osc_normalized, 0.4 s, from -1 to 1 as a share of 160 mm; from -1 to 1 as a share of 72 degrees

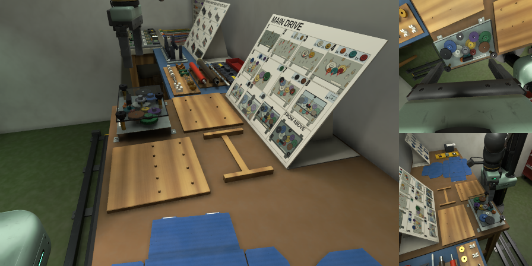R 349 487 192, 0 0 -100, -25 -97 0, 110. Base. Camera 365 -201 362, 19 83 -53, 97 -23 -2

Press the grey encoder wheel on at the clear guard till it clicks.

done
